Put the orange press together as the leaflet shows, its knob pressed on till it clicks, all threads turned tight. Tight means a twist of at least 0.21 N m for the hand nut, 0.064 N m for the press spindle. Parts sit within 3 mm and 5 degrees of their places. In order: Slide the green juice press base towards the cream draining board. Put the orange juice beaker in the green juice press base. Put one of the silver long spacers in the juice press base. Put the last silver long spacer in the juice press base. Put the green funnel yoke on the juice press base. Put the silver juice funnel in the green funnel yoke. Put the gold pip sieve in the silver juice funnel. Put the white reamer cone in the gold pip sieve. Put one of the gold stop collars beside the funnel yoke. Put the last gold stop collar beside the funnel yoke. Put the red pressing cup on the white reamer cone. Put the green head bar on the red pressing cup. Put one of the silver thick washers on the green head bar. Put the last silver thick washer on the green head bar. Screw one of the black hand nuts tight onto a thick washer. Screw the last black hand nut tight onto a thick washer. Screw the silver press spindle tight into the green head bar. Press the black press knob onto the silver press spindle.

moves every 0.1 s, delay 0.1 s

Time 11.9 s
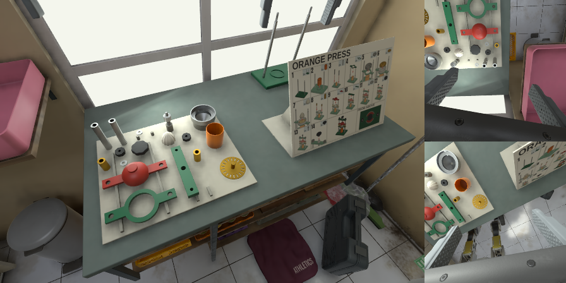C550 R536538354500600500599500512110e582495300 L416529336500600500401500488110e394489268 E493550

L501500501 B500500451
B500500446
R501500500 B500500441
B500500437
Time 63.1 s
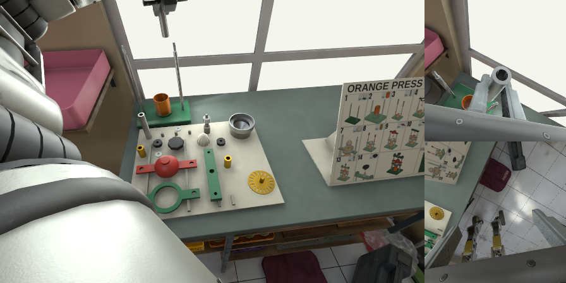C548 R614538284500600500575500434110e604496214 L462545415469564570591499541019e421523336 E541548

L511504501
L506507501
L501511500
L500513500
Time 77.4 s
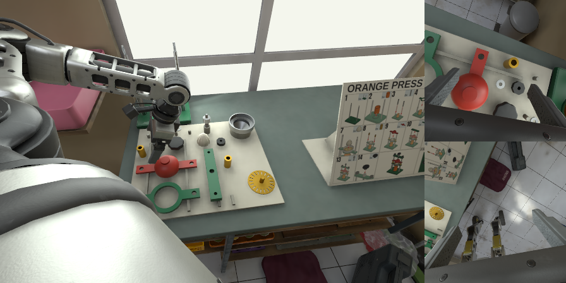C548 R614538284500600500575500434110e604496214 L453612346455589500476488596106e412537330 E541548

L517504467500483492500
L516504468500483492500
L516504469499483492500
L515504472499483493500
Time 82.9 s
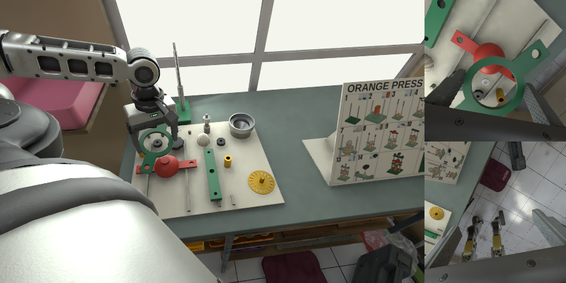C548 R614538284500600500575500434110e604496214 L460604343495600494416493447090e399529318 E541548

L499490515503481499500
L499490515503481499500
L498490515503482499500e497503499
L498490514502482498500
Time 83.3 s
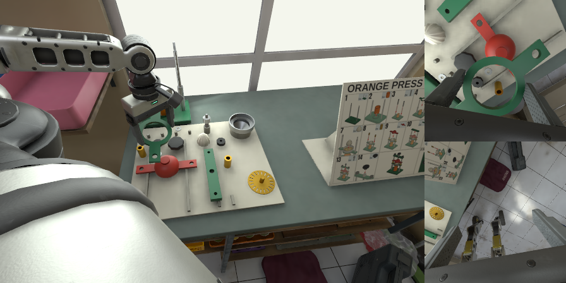C548 R614538284500600500575500434110e604496214 L459600350498600498437497422090e398529317 E541548

L499491515502481498500
L499491515502481498500
L499490515503482498500
L499490515502482497500
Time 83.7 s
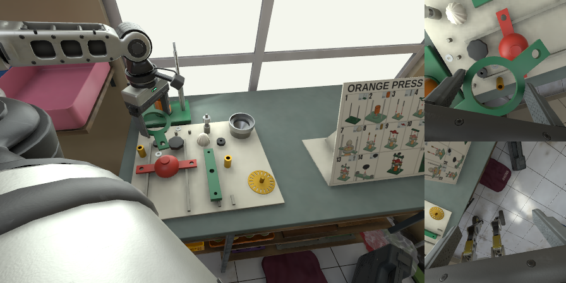C548 R614538284500600500575500434110e604496214 L458596356501600500458501409090e398529317 E541548

L498490516502482497500
L498490517502482497500
L498488518502482497500
L498486520501481497500
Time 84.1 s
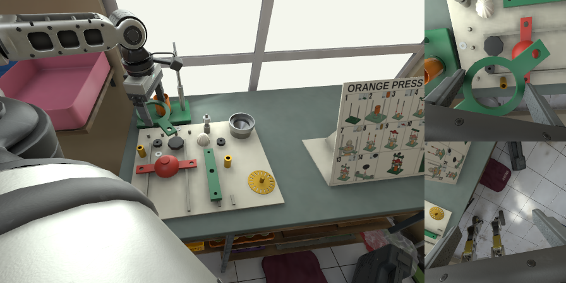C548 R614538284500600500575500434110e604496214 L457592364505600505489505401090e398529317 E541548

L497485521501481497500
L496484522502482496500
L495482524502482496500
L495480526501482496500
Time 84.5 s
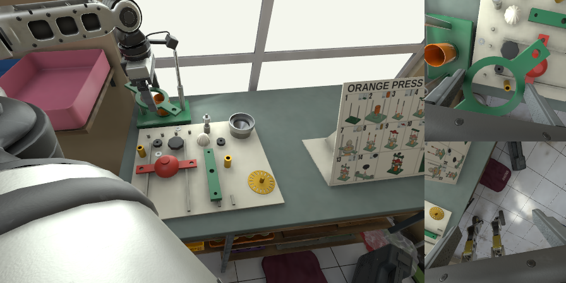C548 R614538284500600500575500434110e604496214 L456586372508599508514507401090e399529318 E541548

L494479527501482496500
L493477528501482496500
L492475530501482495500
L492473533501482495500
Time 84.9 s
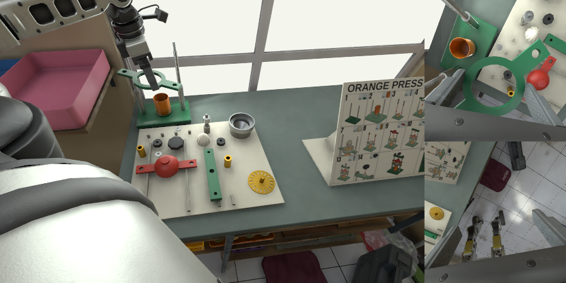C548 R614538284500600500575500434110e604496214 L453576386512598512544505410090e403530322 E541548

L491472534501482495500
L491472534501483495500
L492473532501485496500
L494479524501489497500
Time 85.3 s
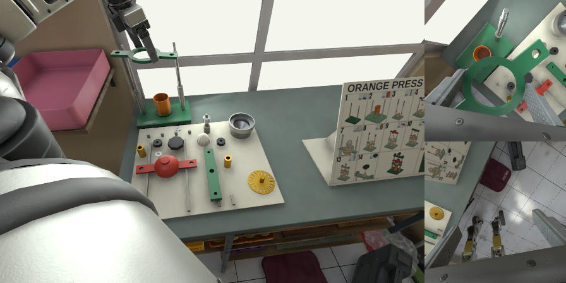C548 R614538284500600500575500434110e604496214 L449564400517597517566502425090e411530330 E541548

L496486516501493498500e512496508
L497492508e506495503
L499497502500499500500
hold
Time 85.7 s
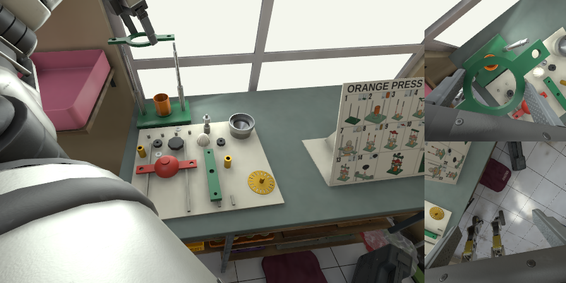C548 R614538284500600500575500434110e604496214 L448559406517597519573500432090e414529332 E541548

hold
L502501505
L504503511
L505503513
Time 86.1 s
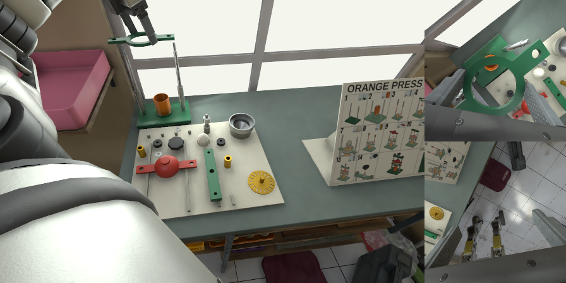C548 R614538284500600500575500434110e604496214 L448560407517597519573500432090e415529333 E541548

L504503510
L502506505
L501510501
L500511500
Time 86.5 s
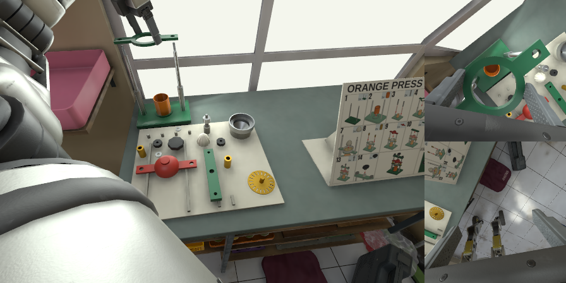C548 R614538284500600500575500434110e604496214 L450562412517597519573500432090e420530335 E541548

L500511500
L500511500
L500511499
L500511499
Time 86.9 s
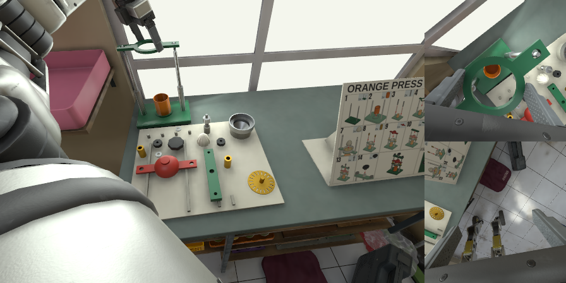C548 R614538284500600500575500434110e604496214 L450567412517597519573500432090e419531335 E541548

L499511500
L500514500
L500518500
L500527500
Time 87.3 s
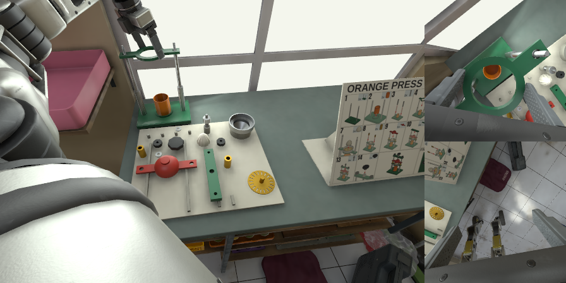C548 R614538284500600500575500434110e604496214 L450573412517597519573500432090e417532334 E541548

L500534500
L500540500
L500542500
L500536500
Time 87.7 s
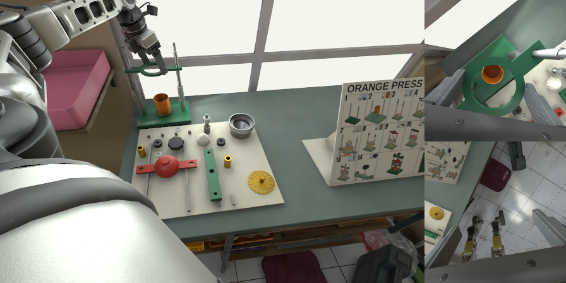C548 R614538284500600500575500434110e604496214 L450588412517597519573500432090e417535333 E541548

L500528500
L499520500
L499514500
L499507500
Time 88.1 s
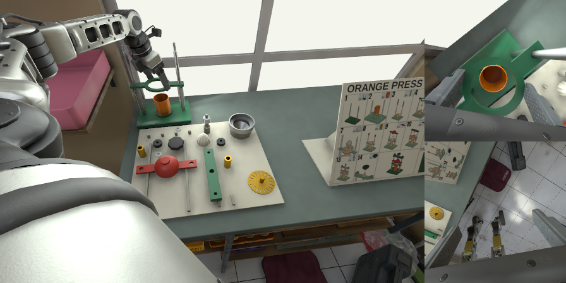C548 R614538284500600500575500434110e604496214 L450601412517597519573500432090e417539334 E541548

hold
hold
hold
L500500500500501500515
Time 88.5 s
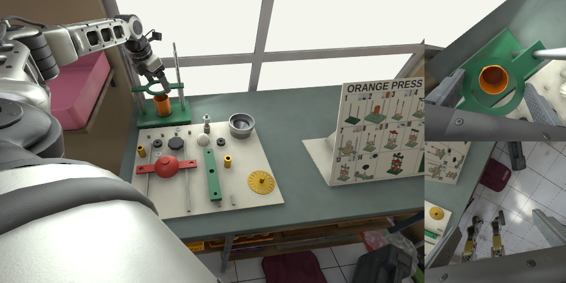C548 R614538284500600500575500434110e604496214 L450603412518597519573500432090e418539334 E541548

hold
hold
hold
L500495500
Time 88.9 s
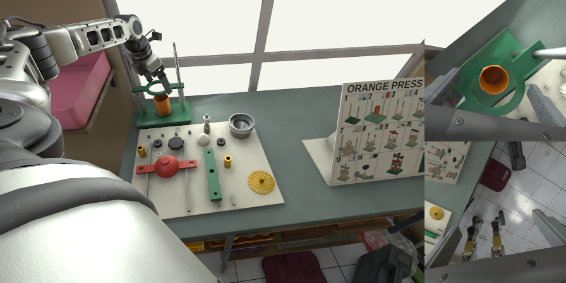C548 R614538284500600500575500434110e604496214 L450603412518597519573500432105e418539334 E541548

L501485500
L503480497499501501500
L507482490499505501500
L512484482499509502500
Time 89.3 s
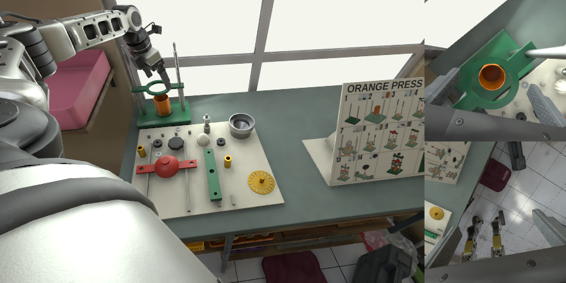C548 R614538284500600500575500434110e604496214 L451597411517597518572500430105e417538334 E541548

L518484474499514503500
L522484469499516504500
L523485467499517505500
L527489469498518504500
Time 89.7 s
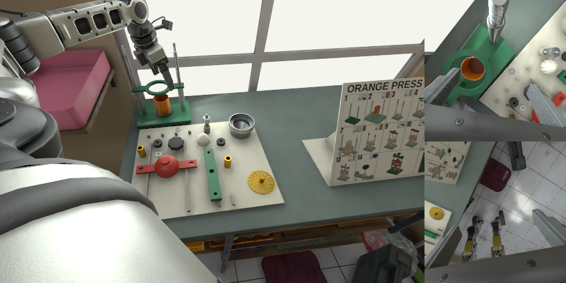C548 R614538284500600500575500434110e604496214 L459590399515598513555503417105e413535331 E541548

L533494472498518504500e505498505
L540502477498517504500e513500510
L544509482499516504500
L547516488499515504500
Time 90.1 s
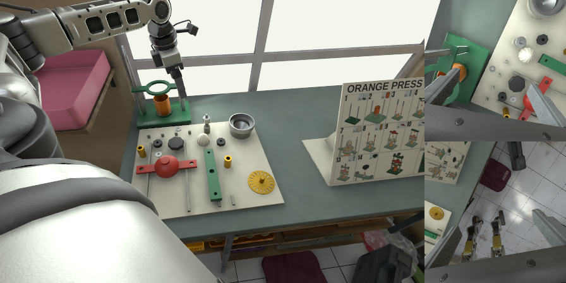C548 R614538284500600500575500434110e604496214 L474589388512599508532504405105e415534332 E541548

L548520493498514503500
L548522496498513503500
L547523497499513503500
L547523498500514503500
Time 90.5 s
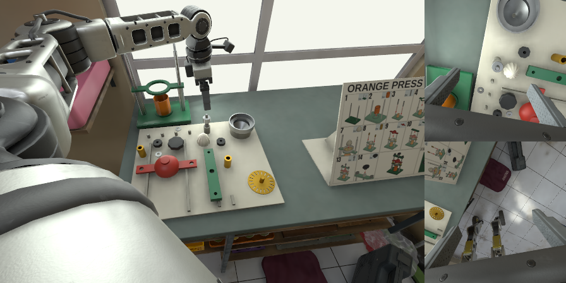C548 R614538284500600500575500434110e604496214 L495598385508600503510503401105e430539340 E541548

L546524499500515503500
L545523499499515503500
L542522500499514503500
L535519500500512503500
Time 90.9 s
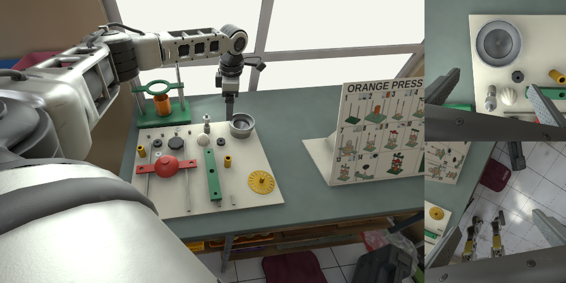C548 R614538284500600500575500434110e604496214 L517609384502600500485501401105e456546344 E541548

L525513500500509502500
L515507500500505501500
hold
hold
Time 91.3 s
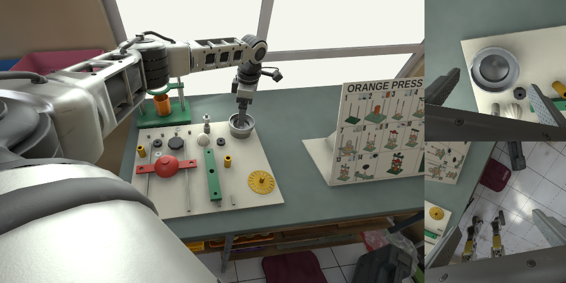C548 R614538284500600500575500434110e604496214 L524613384500600500477500403105e465548343 E541548

hold
L501509501
L501519501e507505499
L501523501
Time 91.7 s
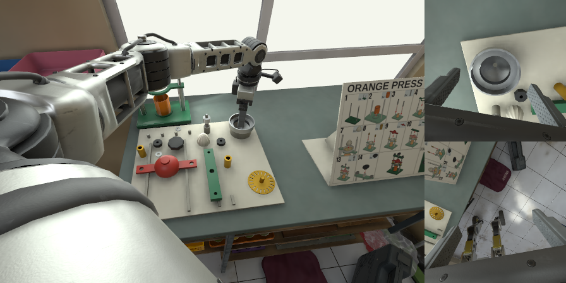C548 R614538284500600500575500434110e604496214 L525617384500600500477500403105e467549343 E541548

L500522501
L500519500
L500513500
L500506500
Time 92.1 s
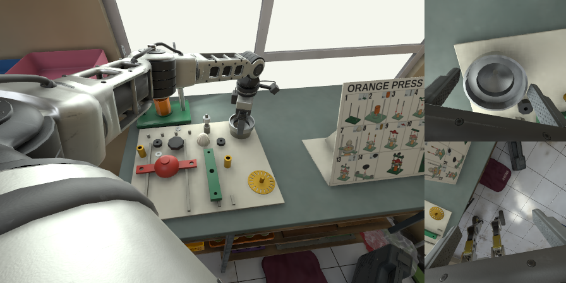C548 R614538284500600500575500434110e604496214 L525624384500600500477500403105e469552342 E541548

L500502500
hold
L500500500500500500460
L500500500500500500460
L500500500500500500460
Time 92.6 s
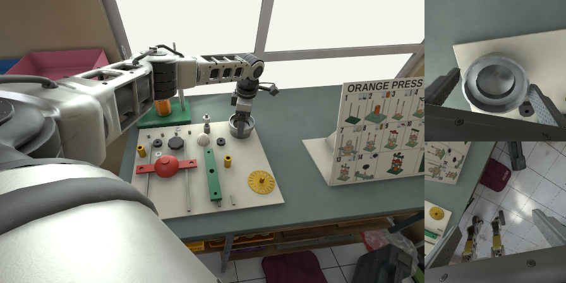C548 R614538284500600500575500434110e604496214 L525625384500600500477500403096e469552342 E541548

L500500500500500500490
L500500500500500500490
L500500500500500500490
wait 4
L500491500
L500481500
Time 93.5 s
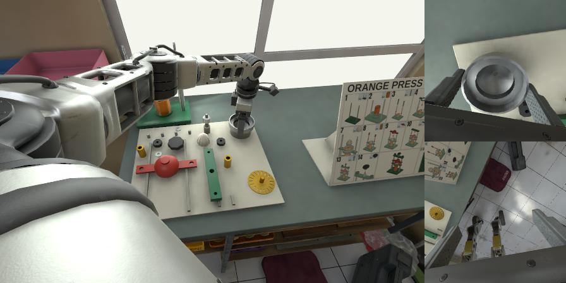C548 R614538284500600500575500434110e604496214 L525624384500600500477500403091e469552342 E541548

L499475500
L496474500500501500500
L486475501500503500500
L475476501500504500500
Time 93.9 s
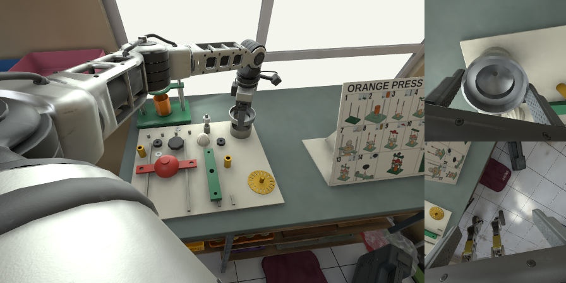C548 R614538284500600500575500434110e604496214 L523615384500600500476500403091e466549343 E541548

L466474502500506500500
L460472502499507500500e460483501
L456473500499507500500
L455475499500507500500
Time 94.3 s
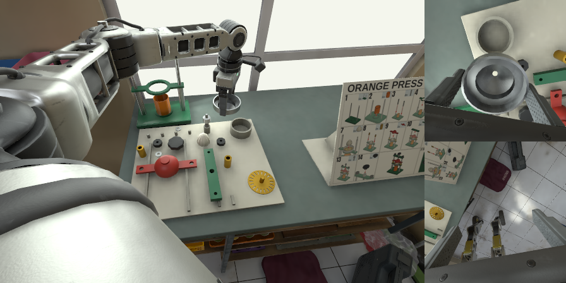C548 R614538284500600500575500434110e604496214 L508603385501600500467501406091e450543344 E541548

L453477497500506501500
L452480496499505501500
L451484494499505500500
L451486493500504500500
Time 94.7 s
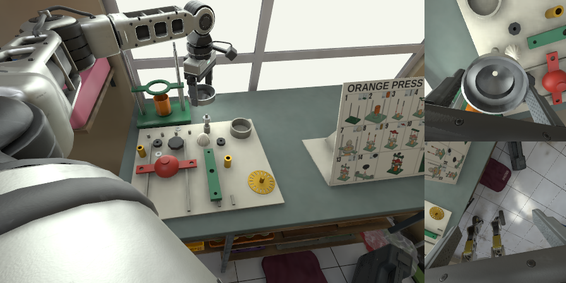C548 R614538284500600500575500434110e604496214 L487594384500600500458500409091e432538341 E541548

L450488497500504500500
L451490503500504500500
L454493514500505500500
L457495525500505501500
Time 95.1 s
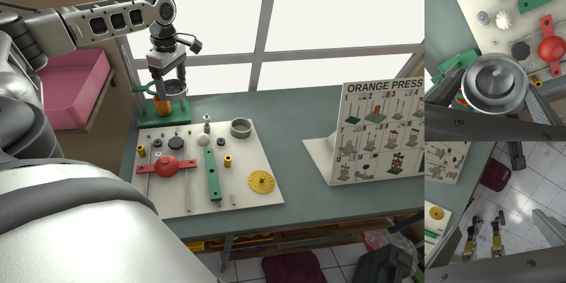C548 R614538284500600500575500434110e604496214 L465589384501600501452501412091e416534333 E541548

L463497535500505501500
L470499541500506500500
L477501542500506500500
L483501540501505501500e532501518
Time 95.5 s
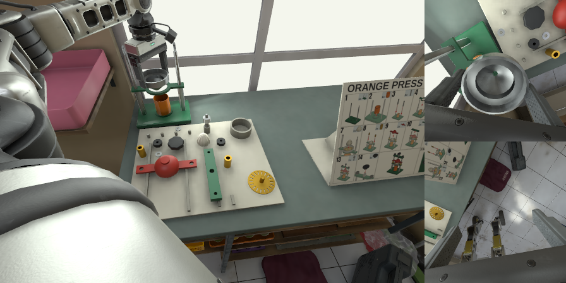C548 R614538284500600500575500434110e604496214 L450588399501600499445500416091e417535334 E541548

L489501531501503501500e530497515
L494501521501502501500
L498500511
hold
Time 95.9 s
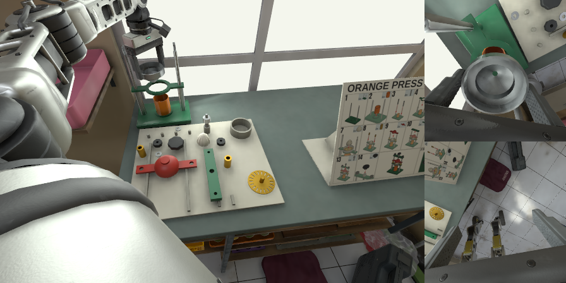C548 R614538284500600500575500434110e604496214 L446589411500600500442500419091e429534340 E541548

L500500500
hold
hold
hold
L506503497
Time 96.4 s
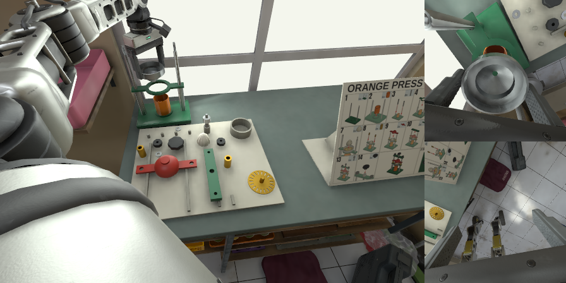C548 R614538284500600500575500434110e604496214 L446589411500600500441500419091e430534341 E541548

L511508495
L509512497
L504514499
L501516500
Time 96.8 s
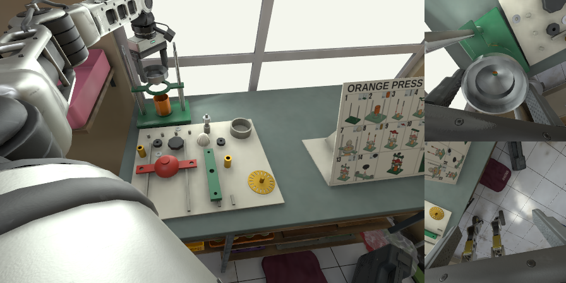C548 R614538284500600500575500434110e604496214 L449592410500600500441500419091e430536340 E541548

L500516500
L500516500
L500514500
L500508500
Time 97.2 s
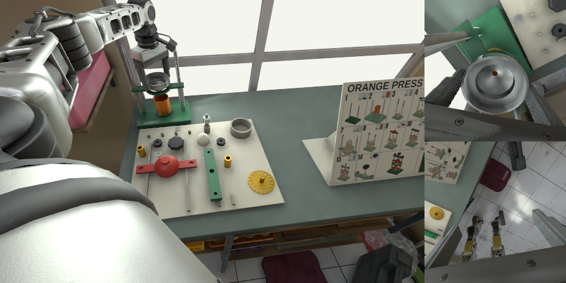C548 R614538284500600500575500434110e604496214 L449599410500600500442500419091e431538340 E541548

hold
L500500500
hold
L500500500500500500513
hold
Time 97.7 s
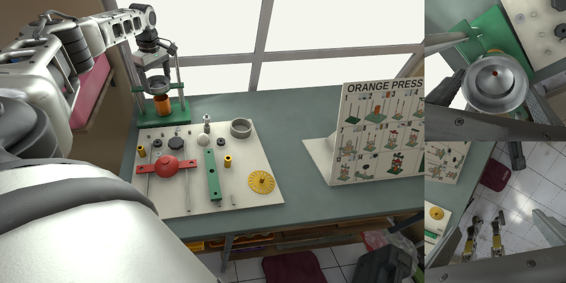C548 R614538284500600500575500434110e604496214 L449601410500600500442500419091e431539340 E541548

hold
hold
L499499500
L498490501
L497480502
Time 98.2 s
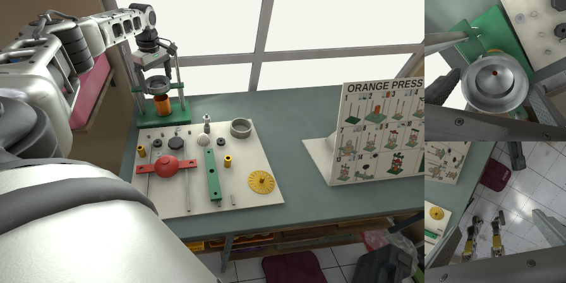C548 R614538284500600500575500434110e604496214 L449601410500600500441500419104e431539340 E541548

L497476500500501500500
L497477496500502500500
L500483483500505500500
L503490468500509500488
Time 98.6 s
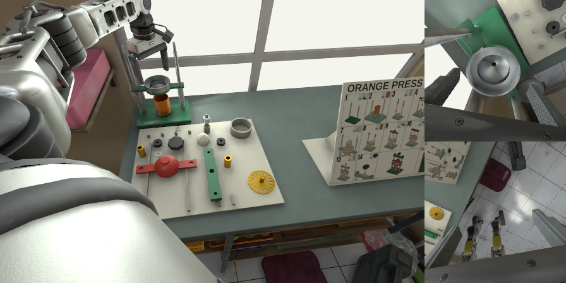C548 R614538284500600500575500434110e604496214 L447591409500600500440500420104e429536340 E541548

L507496456500513500500
L513500450499515500483
L522505450499517499500
L528510454499518499487
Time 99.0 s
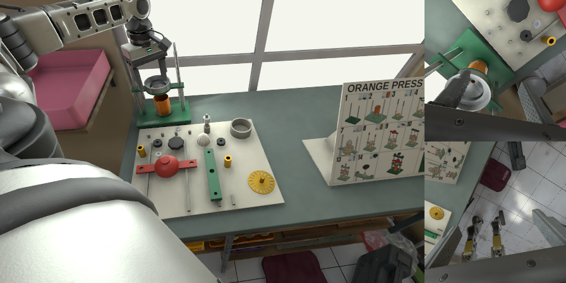C548 R614538284500600500575500434110e604496214 L452589390500600501425500434075e413534331 E541548

L532515457499519500500
L535518460499519500489
L537518462499519500500
L537519463499518500490
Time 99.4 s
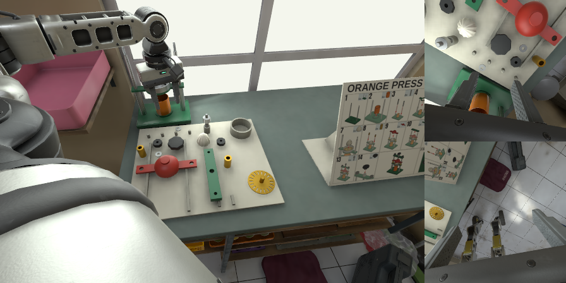C548 R614538284500600500575500434110e604496214 L466596372500600500409500458051e408533327 E541548

L538519465500518499500
L539519466500518499490e517506513
L540519467499518500500
L541518469500518500500
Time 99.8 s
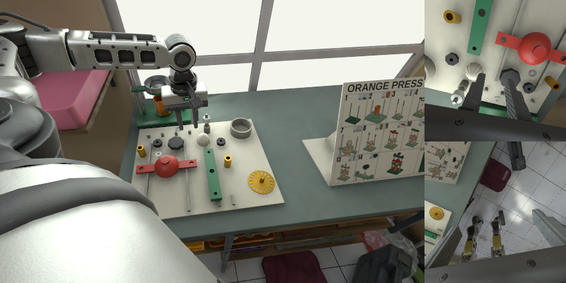C548 R614538284500600500575500434110e604496214 L482604356500600500401500484031e414536332 E541548

L542518470500517500500
L544517473500517500500
L545516474500517500500
L546515476500517500500
